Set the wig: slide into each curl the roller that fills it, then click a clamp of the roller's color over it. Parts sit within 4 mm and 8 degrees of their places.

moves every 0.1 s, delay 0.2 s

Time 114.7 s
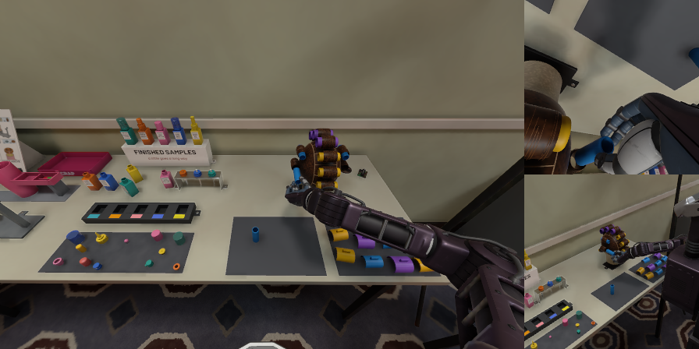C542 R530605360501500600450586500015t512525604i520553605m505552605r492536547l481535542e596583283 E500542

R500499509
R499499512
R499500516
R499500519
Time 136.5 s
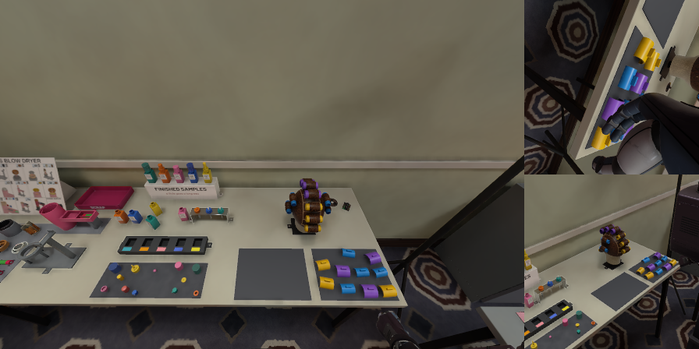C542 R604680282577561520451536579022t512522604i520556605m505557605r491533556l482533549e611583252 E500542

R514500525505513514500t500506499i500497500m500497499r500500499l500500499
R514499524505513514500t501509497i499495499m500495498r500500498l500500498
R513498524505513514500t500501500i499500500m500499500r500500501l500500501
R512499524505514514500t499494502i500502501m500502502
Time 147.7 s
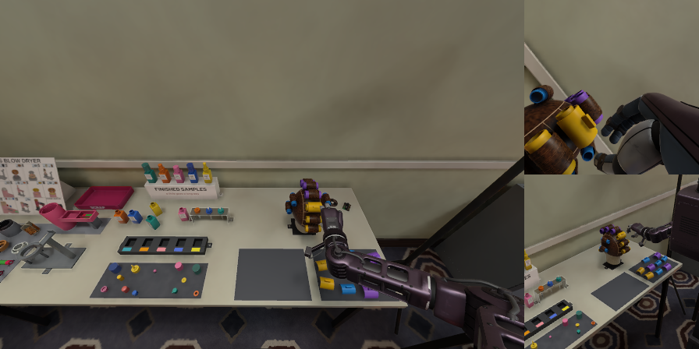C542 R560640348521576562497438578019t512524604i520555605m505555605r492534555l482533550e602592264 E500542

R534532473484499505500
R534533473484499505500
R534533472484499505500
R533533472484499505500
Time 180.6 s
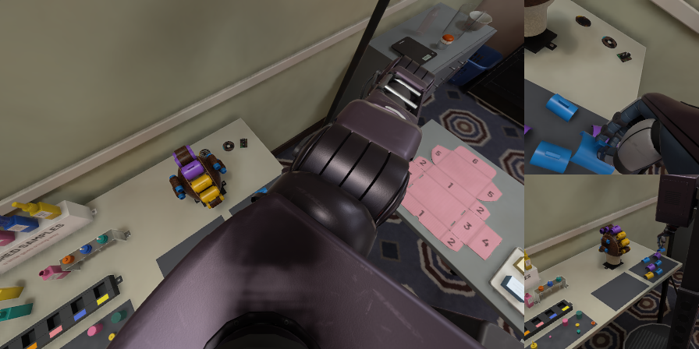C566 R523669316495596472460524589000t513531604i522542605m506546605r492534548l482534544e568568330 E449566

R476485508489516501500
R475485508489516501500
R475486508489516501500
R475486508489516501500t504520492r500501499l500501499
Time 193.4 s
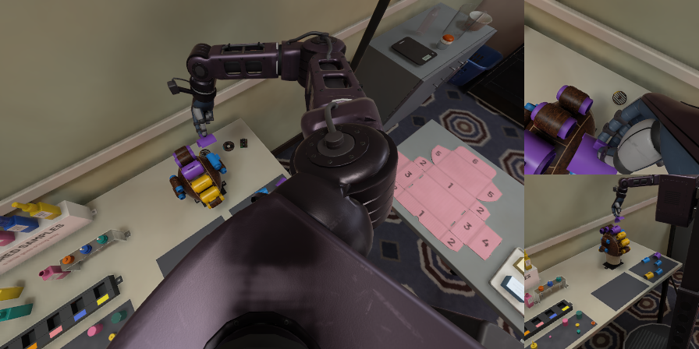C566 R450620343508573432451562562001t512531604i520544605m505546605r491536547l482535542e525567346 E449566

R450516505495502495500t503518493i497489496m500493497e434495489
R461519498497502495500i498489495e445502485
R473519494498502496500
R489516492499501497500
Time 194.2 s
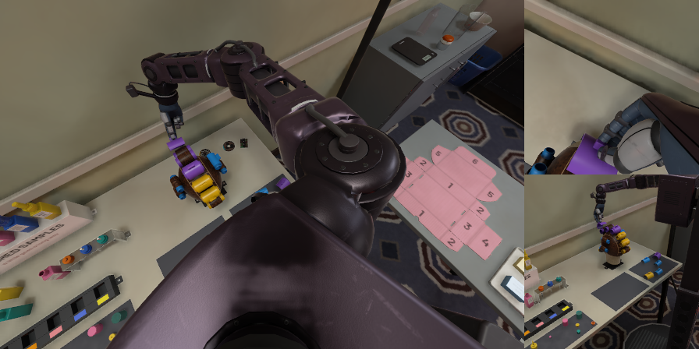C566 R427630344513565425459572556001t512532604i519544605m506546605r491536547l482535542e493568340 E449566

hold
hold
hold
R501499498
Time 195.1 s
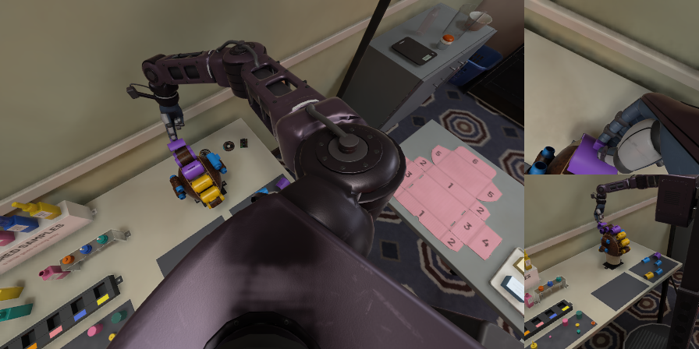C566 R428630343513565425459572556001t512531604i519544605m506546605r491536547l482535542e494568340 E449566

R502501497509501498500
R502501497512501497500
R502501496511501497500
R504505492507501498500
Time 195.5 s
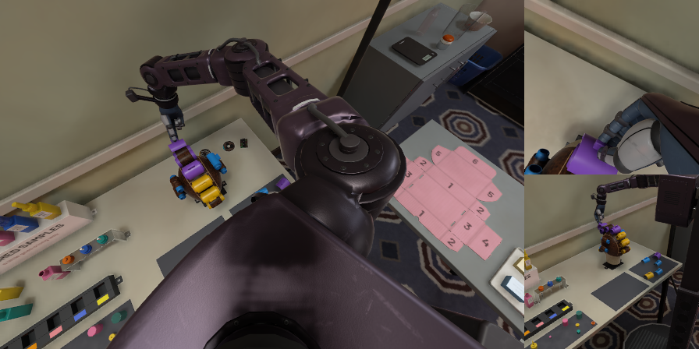C566 R428631343514572432462567564001t512531604i519544605m506546605r491536547l482535542e495566341 E449566

R506509490
R507510490
R506508492
R505508492
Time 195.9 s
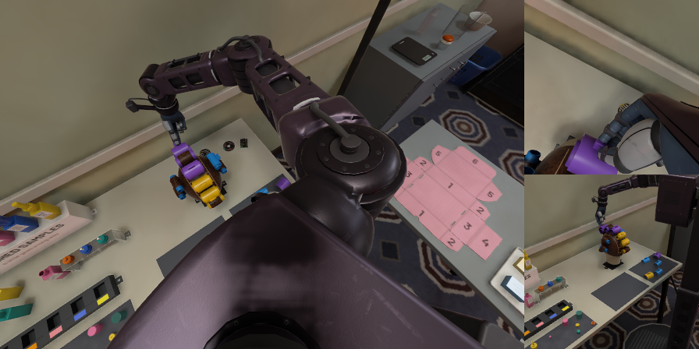C566 R430634340514576437464563568001t512531604i519544605m506546605r491536547l482535542e498566342 E449566

R506510490t502515494i499492496m499495498
R506510490t502517493m499492496
R506510490t503519492i498491496m499491496
hold
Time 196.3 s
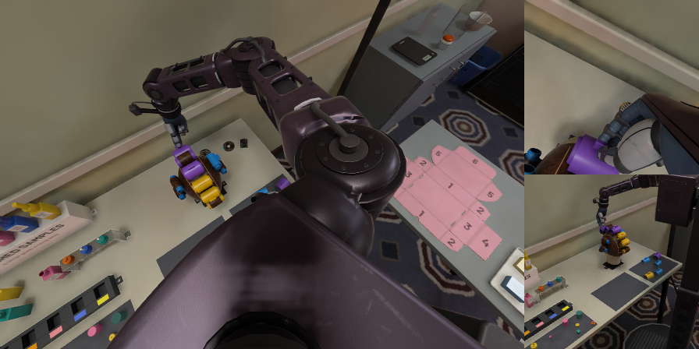C566 R431635339513576437463563569001t512531604i520544605m506546604r491536547l482535542e499567342 E449566

hold
R502503496i499491496
R499498500500500500500
R498497501
hold
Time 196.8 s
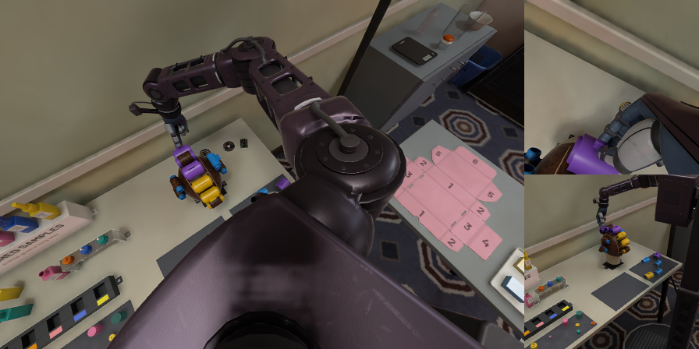C566 R431635340514576437464563568001t512532604i519544605m506546604r491536547l482535542e499567342 E449566

hold
R500500499
R501501498
R502501497t503516494i498492497m498493497
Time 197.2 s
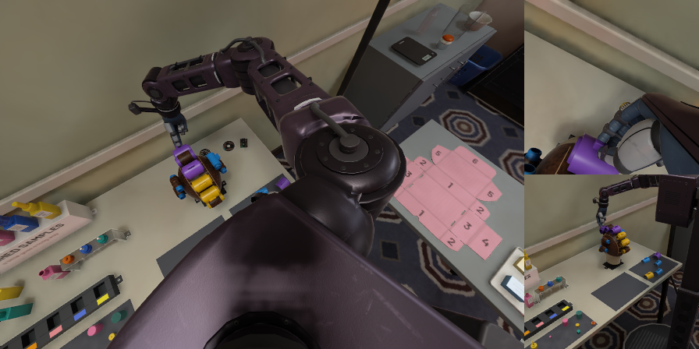C566 R430635340513576437463563568001t512532604i520544605m506545605r491536547l482535542e498567342 E449566

Rt502514494i498493497m499494497
Rt503516494i498492497m499493497
R502501498t503519492m499492496
Rt502515494i498493497m499494497
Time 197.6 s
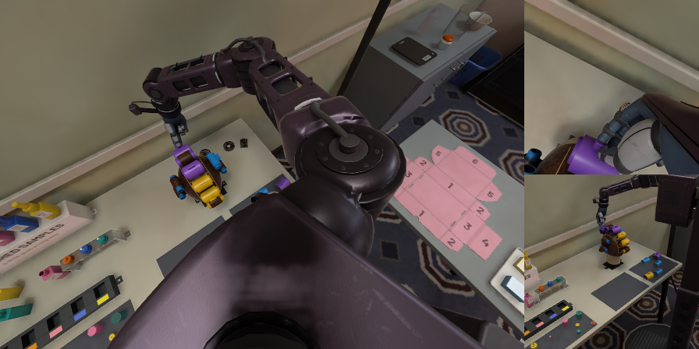C566 R431635340513577437463563569001t512531604i520544605m506545604r491536547l482535542e499567342 E449566

Rt501505498i499498499m500498499
Rt500499500i500501500m500501500
Rt500497500i500503500m500503500
Rt500495500i500505500m500505500
Rt500493500i500509500m500509501r500499503l500499503
Rt500492501l501497503
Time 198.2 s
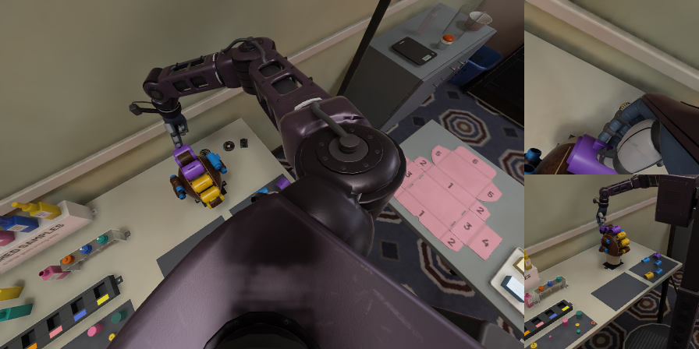C566 R431635340513576437463563569005t513529604i520546605m505547604r491536547l482535542e499567342 E449566

Rt500492501m500504501r500498506l500499504
R499498499t500499500r500500503l501498503
R497493505t500502500r500501503
R499489511501499500500r500500502l501499502
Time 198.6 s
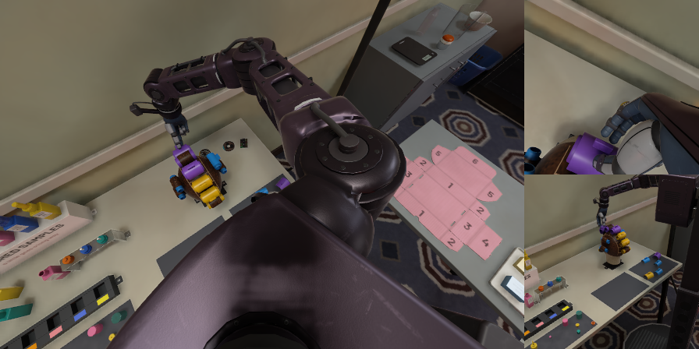C566 R431635340513576437463563568021t513521604i520554605m505555605r491534552l482533546e499567342 E449566

R516492517505496500500e513490507
R535499519509494500500e533490511
R549507513510493500500r500500501l500500501e543492512
R553514504511494500500e547496509
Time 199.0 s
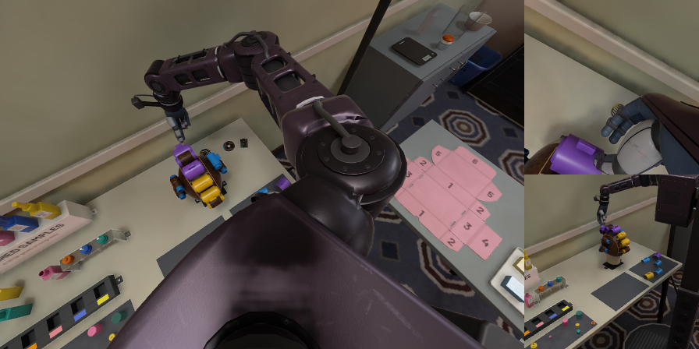C566 R437633347516580443460559571019t513524604i520555605m505555605r492535554l482532549e505564345 E449566

R551519495511495501500r500499501
R549523488511495501500l500501501
R547527483512497501500
R544529479512498502500
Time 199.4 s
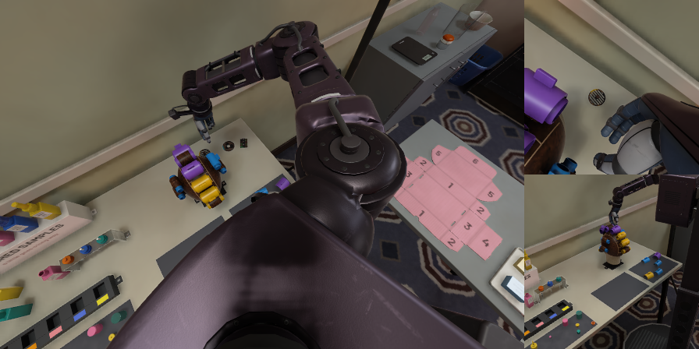C566 R455639347519588456454548575019t513524604i520555605m505555605r492534555l482532549e519563347 E449566

R540530476511499503500
R539532474512500504500
R537533472512501505500
R535534470511501505500
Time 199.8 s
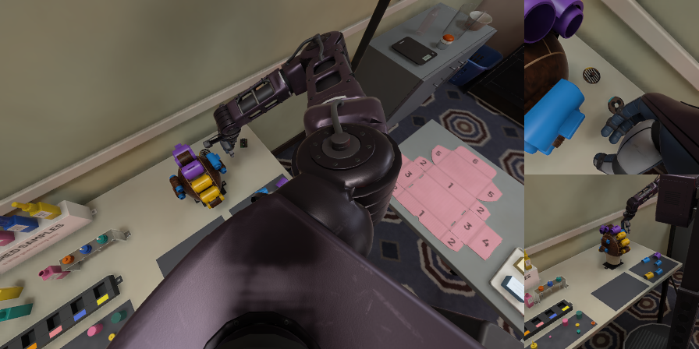C566 R474652339517594471451533581019t513524604i520555605m505555605r492534555l482533550e534566345 E449566

R535534469511502505500e513523488
R533533469511503506500e509526486
R531531470510504507500e508528484
R529530472509504506500e506529483
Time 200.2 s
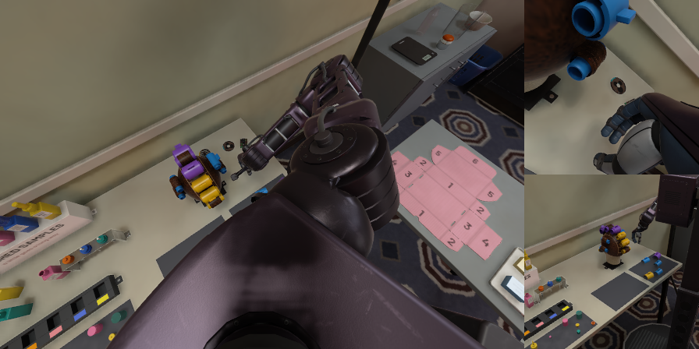C566 R488666328509599487451516586019t513524604i520555605m505555605r492534555l482533550e541576341 E449566

R523527477508503505500
R516523483506502504500
R508518491
R502512497
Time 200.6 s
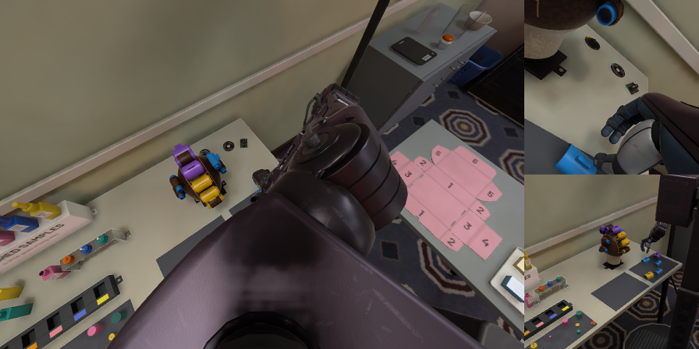C566 R499678318501600498455502589019t513524604i520555605m505555605r492534555l482533550e544587334 E449566

R499506500
hold
hold
hold
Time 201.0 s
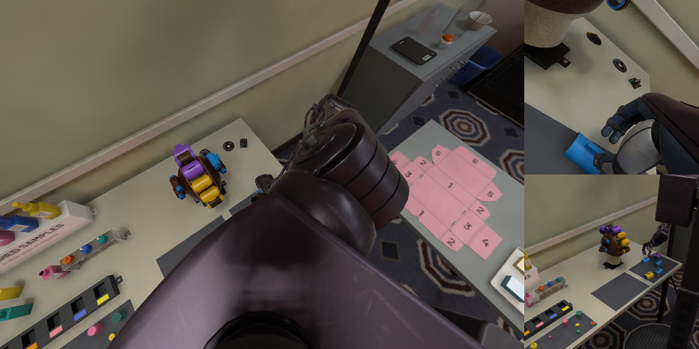C566 R501683316500600500456500590019t513524604i520555605m505555605r492534555l482533550e544592331 E449566

hold
hold
R499500500
hold
R499500500
R499500500
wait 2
R499508499
R499515499
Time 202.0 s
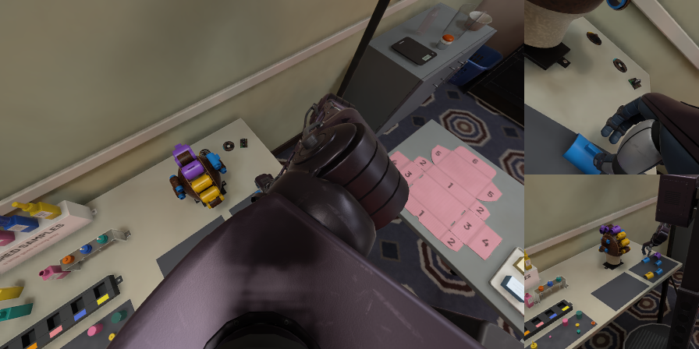C566 R500683317500600500455500590019t513524604i520555605m505555605r492534555l482533550e543592331 E449566

R499516499
R499512500
R500507500
hold
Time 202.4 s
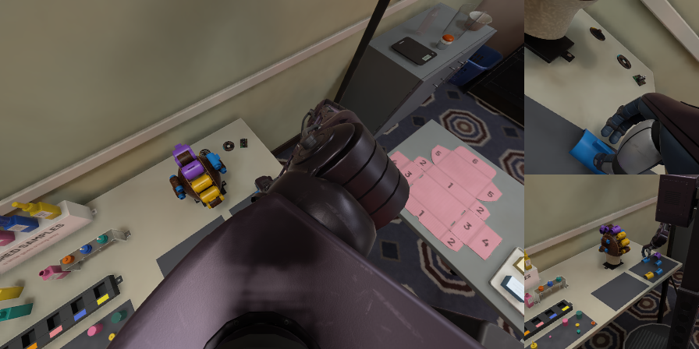C566 R500688317500600500455500590019t513524604i520555605m505555605r492534555l482533550e542594330 E449566

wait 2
Rt500504500i500496500m500495500
hold
Rt500504500i500496500m500494500
Rt500504500i500496500m500494500
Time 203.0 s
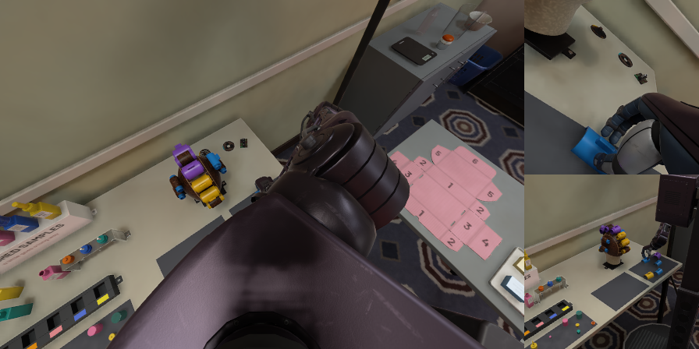C566 R500689317500600500455500590017t513524604i520554605m505554606r492534555l482533550e541595329 E449566

Rt500504500i500496500m500494500
Rt500504500i500495500
Rt500499500i500495500m500499499
Ri500495500
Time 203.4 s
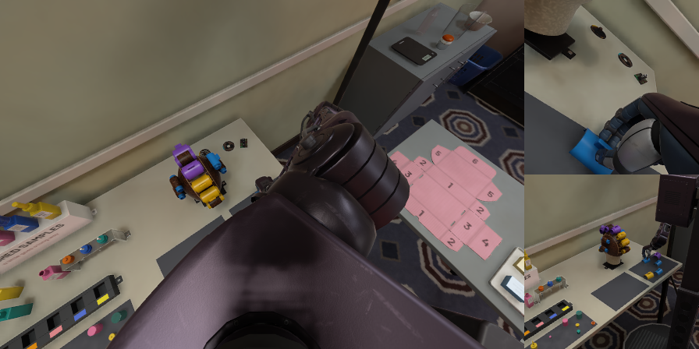C566 R500689317500600500455500590006t513528605i520548605m506547606r492534555l482533550e542595329 E449566

Rt500506498i499499499m499495498
Rt501513496i499498498m499493497r500500499l500500498
R499495499t501513496r500500498
R499487500499500499500t501513496i499497499m500493497r500500497
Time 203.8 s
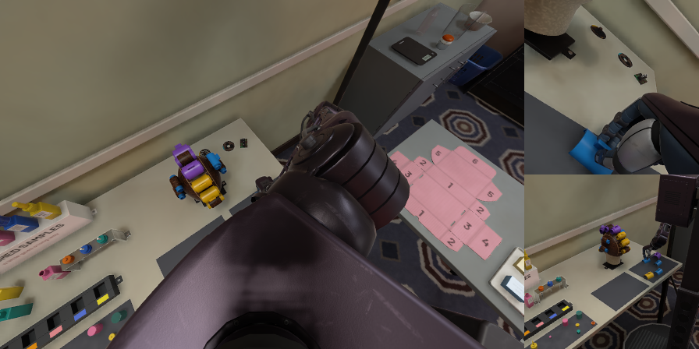C566 R500689317500600500455500590005t513528605i520544605m505546605r492534555l482533550e542595329 E449566

R496481504496503500500t501512496i499494498l501500498e503484511
R492481510490508500500t501513496i498493497m500493497r500500498
R489483513485511501500t501514495r500500498l501500498
R488485514484511501500t501515494i498493497m499492496
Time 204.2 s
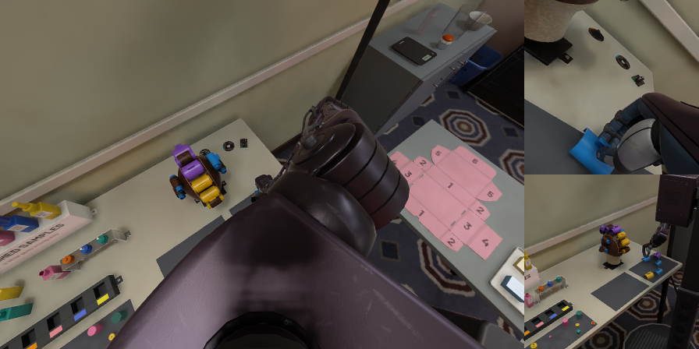C566 R500685317500600497457502590001t513531604i520545605m506545605r492534552l482533548e542592331 E449566

R488487513484511501500t502517494r500501498l500500498
R488488512484511501500
R489488512484512501500t502519492i499491496m498491495r500501498l500501499
R490488513485512501500
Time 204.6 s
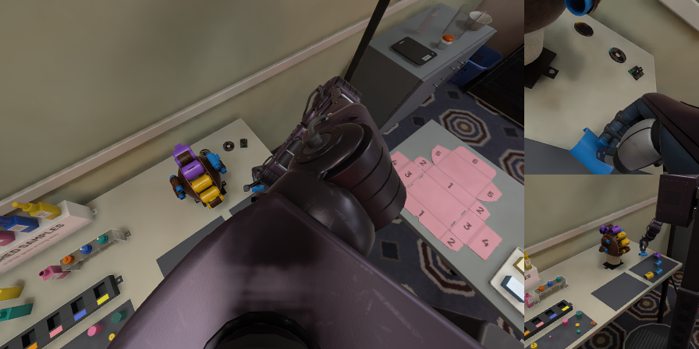C566 R495678322497597476471522593001t513531604i519545605m506544605r492534550l482533546e544583336 E449566

R490489512484512502500
R491490511485512502500t502520492m499490495r500501499l500501499
R491490510485512502500
R491490510485512503500
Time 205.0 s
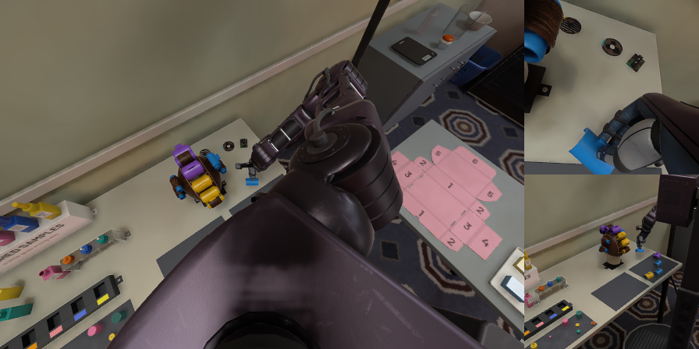C566 R491673327489589456486543589000t513531604i520545605m505544605r492535549l482534545e545577339 E449566

R491490509485513503500i497490496r499501499l500501499
R492491508485513503500
R492491507485513503500
R493492507485513504500e497493503
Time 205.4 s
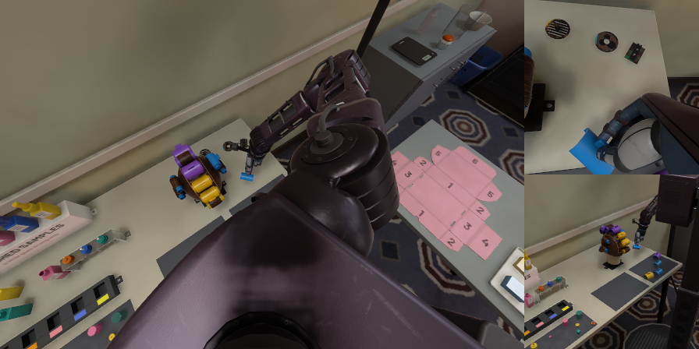C566 R487669331476577441499561579000t513531604i520545605m504544605r492536548l482535543e544572341 E449566

R493492506486513504500
R492492506486513504500
R493493505485513504500
R493493505485512505500
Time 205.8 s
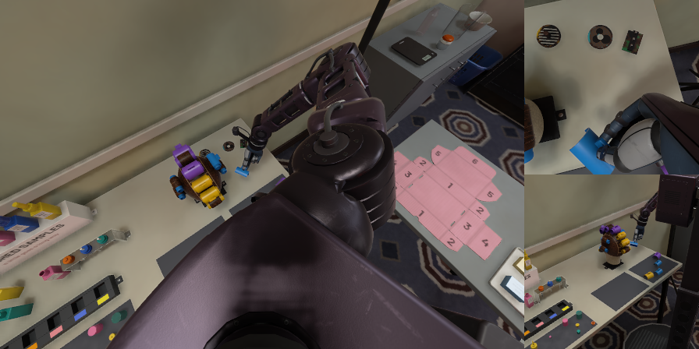C566 R483665334460562432509576564000t513531604i518545605m504544605r491536547l482536543e543570342 E449566

R493494504485512505500
R493495504485512506500t501520492i499489495m501492496
R494496504485512506500
R494496503485512506500
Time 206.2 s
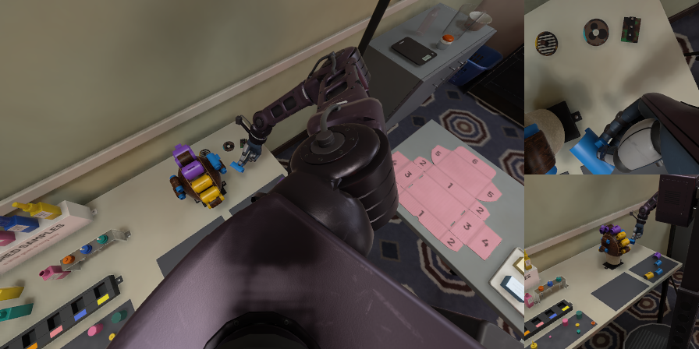C566 R480662337445544429513589544000t513531604i518545605m504544605r491536547l482536543e544572341 E449566

R493496502485511506500
R493497502486511507500t501520491i497491496m498491495
R492498501486511507500
R491499499486510507500e500519491
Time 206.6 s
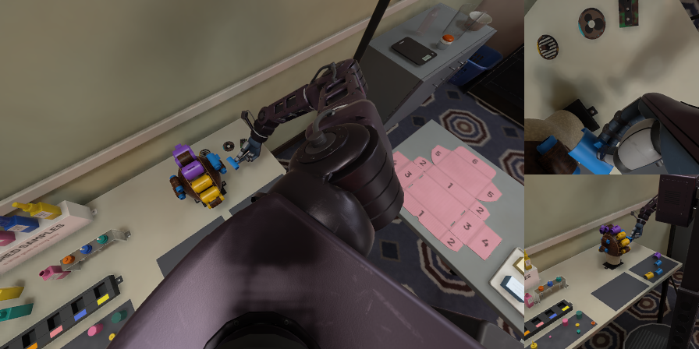C566 R476660339428520433510598519000t513531605i520544605m507544605r491536547l482536543e545578338 E449566

R491499497490508505500e501517491
R491500494495504503500e501511494
R493500495e499505497
R496500496
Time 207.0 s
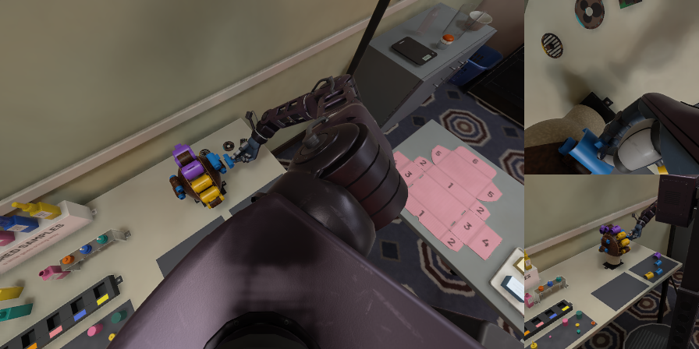C566 R473659339419503441503600502000t512531604i519544605m506544605r491536547l482536543e545584335 E449566

hold
hold
hold
R497500498500498499500
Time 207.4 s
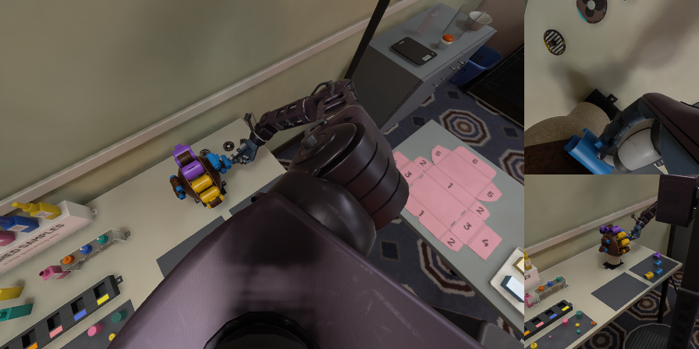C566 R472659338419502441502600501000t512531604i519544605m506544605r491536547l482536543e545585335 E449566

R494500496501495498500
R491500494501496498500e494503500
R490500493e497505498
R491500492
R491500493
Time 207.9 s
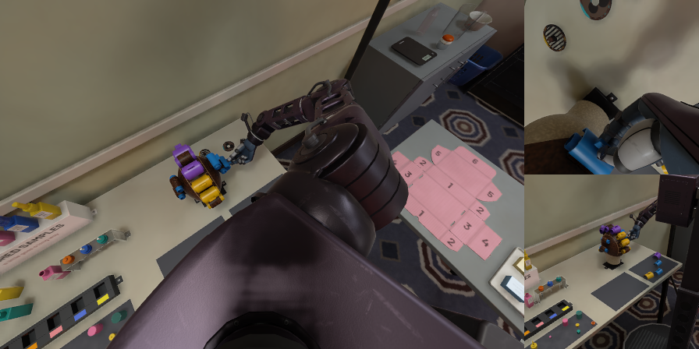C566 R470659337422505438504600502000t512531604i519544605m506544605r491536547l482536543e543585335 E449566

R490500493
R488500491
R488499491
Rt503522491i499493497m499491496
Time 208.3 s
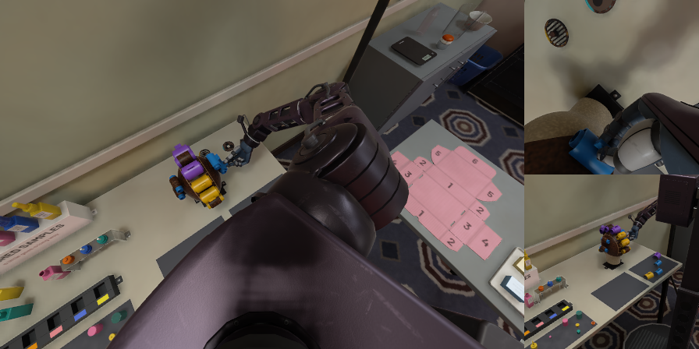C566 R466659334422505438504600503000t512530604i518543604m506543605r491536547l482536543e541587335 E449566

hold
hold
R496499497
R502499501500500500500
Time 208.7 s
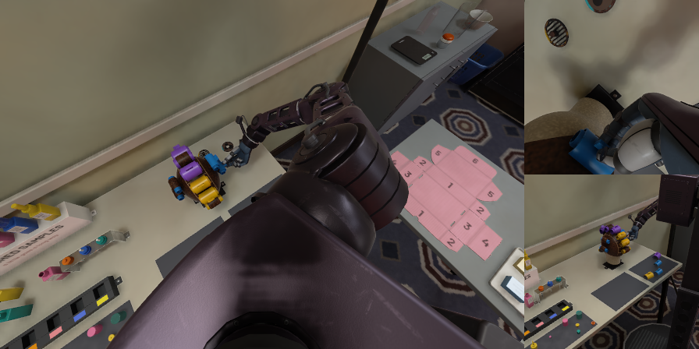C566 R465659334422505438504600503000t512530604i519543604m507543604r491536547l482536543e540586334 E449566

R502500502
R501500502
hold
hold
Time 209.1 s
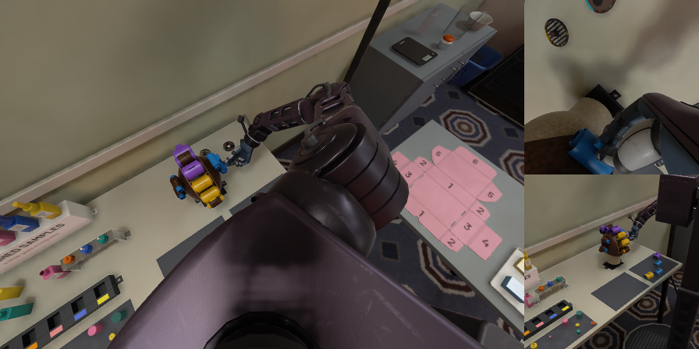C566 R468659335422505438505600503000t512530604i519543604m507543605r491536547l482536543e543586335 E449566

R499500500
R497500498
hold
hold
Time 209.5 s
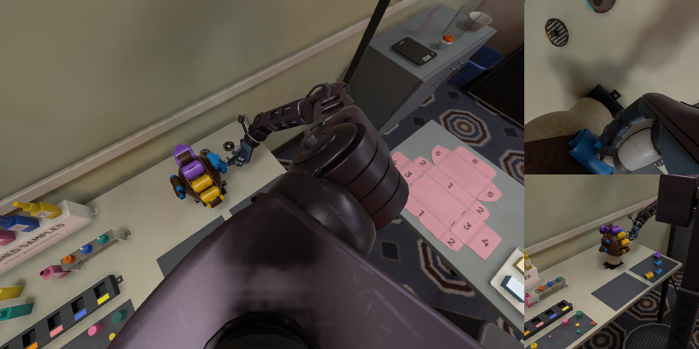C566 R467659335422505438504600503000t512530604i519543605m507543605r491536547l482536543e543586335 E449566

Rt502516494i499495498m497493496
Rt500506498i500498499m499498499
Rt500499500i500501500m501501500
Rt500497500i500503500m502503500
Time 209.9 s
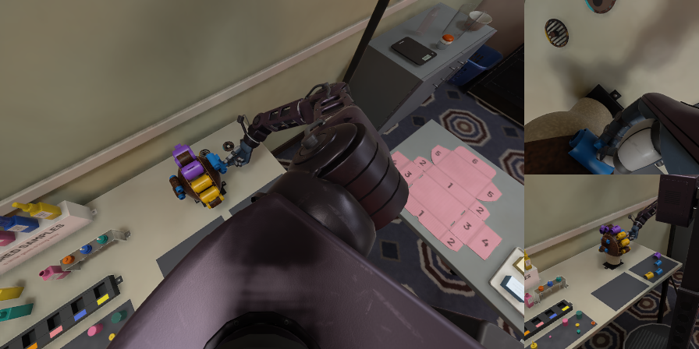C566 R467659335422505438504600503001t512530604i519543605m507543605r491536547l482536543e542586335 E449566

Rt500496500i500505500m501505500
Rt500493500i500510501m501512500r500498502l500498502
Ri501508501m499513500r500499502l501497503
Rt501497500m498507500r500499505l500499503
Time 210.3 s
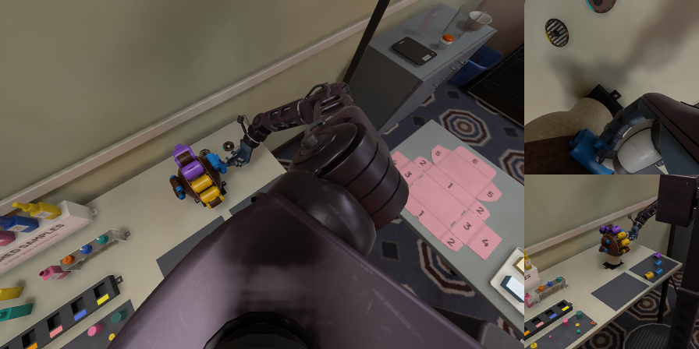C566 R467659335422505438504600503006t512527604i519546604m507546605r491536547l482536543e542587335 E449566

R501500500t501501500m498501501l500500502
R508500505t500502500i500501500m499498501l500500501
R516500509502499499500t500502500r500500502l501500501
R524501511507495496500l501500501
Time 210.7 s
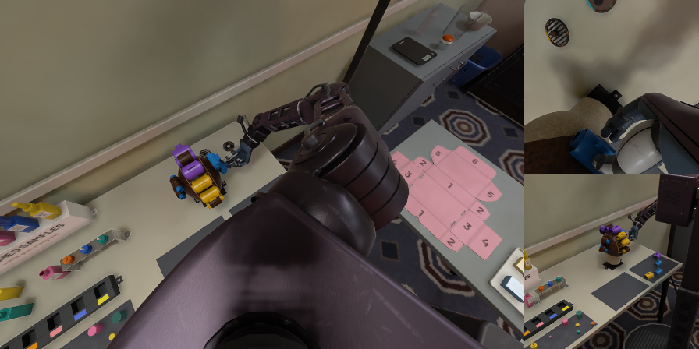C566 R467659335422505438504600503021t513522605i520554605m506557605r491535552l481534546e542587335 E449566

R527502510512490494500r500500502l500500501
R526503509514488493500l500500501
R524504506515488493500l500500501
R522504505515488493500r500499501l500500501
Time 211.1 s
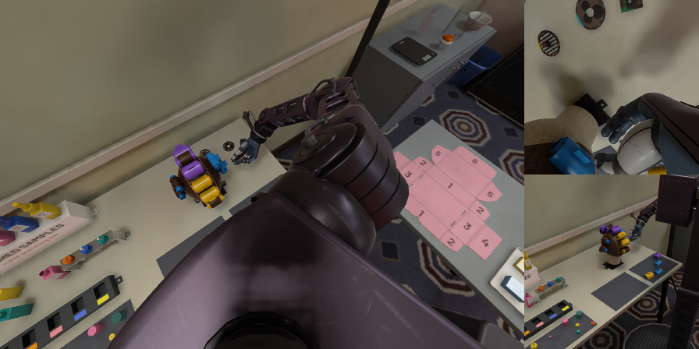C566 R476660339427514434508599512018t513524605i520555605m506555606r491535554l482533548e546583336 E449566

R522504505515488493500
R522504505514488493500l501500501
R523505504514488493500
R522505504514488493500
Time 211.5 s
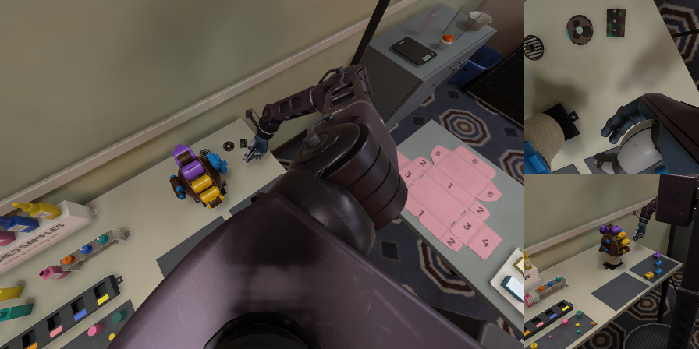C566 R488663342443539427514592537018t513524605i520555605m506555606r491534555l481533549e550576338 E449566

R522505504515488493500
R522505504515488493500
R523505504514488494500
R523505504514487494500
